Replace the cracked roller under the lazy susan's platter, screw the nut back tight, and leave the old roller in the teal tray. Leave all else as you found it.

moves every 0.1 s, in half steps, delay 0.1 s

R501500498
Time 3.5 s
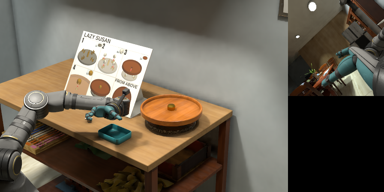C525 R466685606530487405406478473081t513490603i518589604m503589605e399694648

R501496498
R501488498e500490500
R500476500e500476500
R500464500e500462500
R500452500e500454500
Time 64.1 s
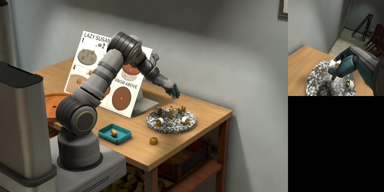C525 R529703689534587536571501430013t513521604i514556605m505538553e482629618

R537542540500490497500t502513497i501488497
R519552521e516542521
R507552510
R503540503
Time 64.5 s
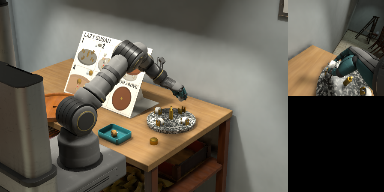C525 R535710696533587537575500434013t513521604i513556605m505538553e485638623

R500522500
R500508500
hold
hold
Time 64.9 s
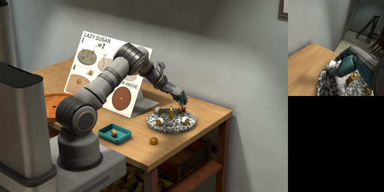C525 R535714696533586538575500434013t514521604i513556605m505538553e486641624

hold
R501510499
R501522499
R501530499
R501530499
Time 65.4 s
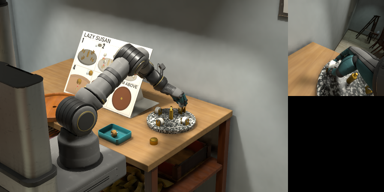C525 R535717696533587538575500434013t514521604i513556605m505538553e487642625

R501526499501498499500
R501524499t501509498i501490498
Rt500503499i500497499
Rt500499500i500501500
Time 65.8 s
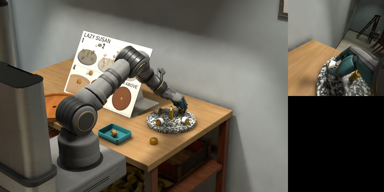C525 R536721696533586538576500435013t514521604i513557605m505538553e487644626

R500498500t500499500i500501500
R499492499t500498500i500502500
R491476489t500498500i500502500
R484458479t500494500i500506500m500500501
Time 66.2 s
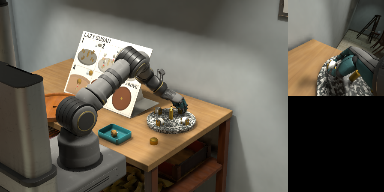C525 R535721696533586538576500435017t513519604i513559605m505538553e487644626

R481450474t499493500i500507500m500499505
R482454478m500498506
R488470486m500499506
Rm500500505
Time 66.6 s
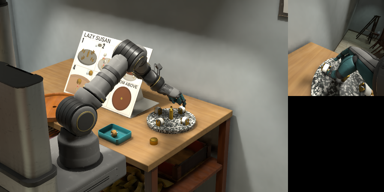C525 R532713692534586539576500435025t513513604i512566605m505536557e486637622

Ri500501500
Rm500500503
hold
Rm500500501
Rt500498501i501504501m500500504
Rt500491501i503511501m499505519
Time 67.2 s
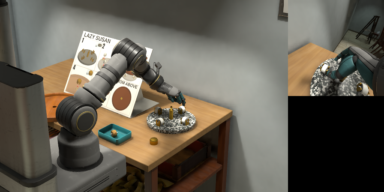C525 R532712691533586538576500435027t513512604i512567605m505536562e485636621

Rt500483500i504518500m499521536
Rt500481498i505518498m500541537
Rt500485498i505512498m501544525
Rm501537509
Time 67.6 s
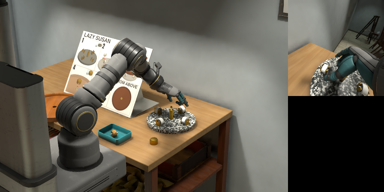C525 R532712692533586538576500435058t512498605i516584606m504553596e485636621

hold
hold
R497476494t500501500i501499500m500501499
R488454486500498503500t500504502i500497501m500498500
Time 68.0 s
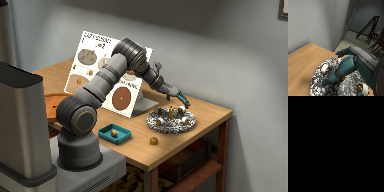C525 R532712692533586538576500435081t512490603i520589604m505589606e485636621

R464452463497494509500t500507501i500495501m500495500
R437470435495490514500t500508501i500492500m500493500
R420486416492486517500t500509500i500489500m500488500
R412492409492486517500t500506501i500499500m500498500
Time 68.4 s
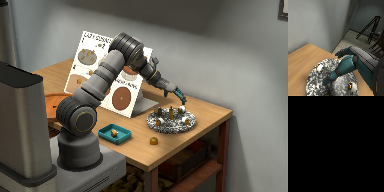C525 R526706686529588538578502437077t512494604i520583606m505584605e483628615

R408494411492484517500t501523501i499491502m500489500
R405494414492484520500t500497499i500496500m500497500e441440431
R399498424491482522500t500500499i500491500m500491500
R391500438489482523500t500499498i501495499m500490500
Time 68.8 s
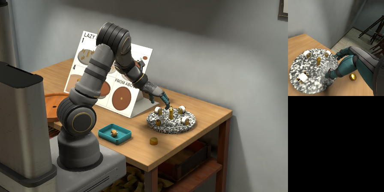C525 R510705671517591537583508444052t513510606i519574607m505574605e474616603

R383506467488480524500i500492500m500488500
R380510494489480526500t500508499i500490499m500488499
R382514523491480524500t500510500i500489500m500494500
R385516546491482524500t500511500i500494500m500495500
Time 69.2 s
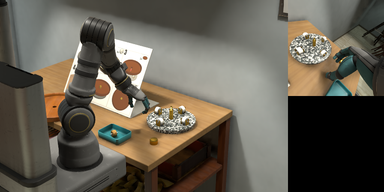C525 R490705664500594533587516453043t513509605i520565606m505563605e464610596

R393518567491482522500t500510500i500495500m500496500
R399520578492484520500t501512498i499492498m500492498
R405522584493484519500t500501500i500498500m500498500
R406522585493484519500t500502500i500498500m500499500
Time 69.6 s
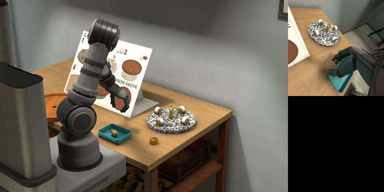C525 R470708673485595527589525462023t513521604i520557605m505556605e470615605

R406522585493484519500t501519494i499491498m500492497
R406520585493484519500t499500500i500501500m500501500
R406520585493486519500
R408520586495486520500t499490503i501506501
